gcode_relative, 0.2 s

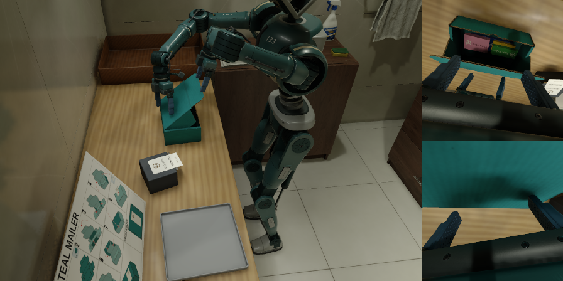R 536 9 118, -1 25 -97, -44 87 23, 110. L 378 -5 225, 29 2 -96, -6 100 0, 100. Base. Camera 505 1235 986, -10 -75 -66, -99 13 1

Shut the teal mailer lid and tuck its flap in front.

T1 G91 G1 X3.7 Y4.2 Z-6.9 A8.9 B-0.1 C3.0 S110.0
T2 G91 G1 X-2.3 Y-0.9 Z-3.7 A0.1 B-1.7 C0.0 S99.7
